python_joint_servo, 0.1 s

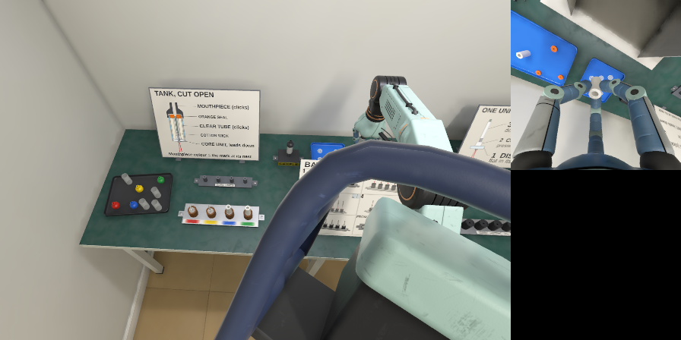R joints 2 31 66 0 73 -89, 578 -21 215, -1 0 -100, 4 100 0, 14, tips 0 -16 146, 13 7 146, -12 7 146. Torso joints 218. Base. Camera -36 306 996, 54 4 -84, 5 -100 -2
arm.servo_j([0.035, 0.549, 1.160, 0.003, 1.268, -1.562])
arm.gripper.move(0.014)
arm.move_thumb(0.000, -0.016, 0.146)
arm.move_index(0.013, 0.007, 0.146)
arm.move_middle(-0.012, 0.007, 0.146)
torso.move(0.218)
base.move(0.000, 0.000, 0.000)

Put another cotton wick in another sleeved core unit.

arm.servo_j([0.025, 0.548, 1.158, 0.002, 1.270, -1.552])
arm.gripper.move(0.001)
arm.move_thumb(0.000, -0.010, 0.144)
arm.move_index(0.007, 0.003, 0.143)
arm.move_middle(-0.007, 0.002, 0.143)
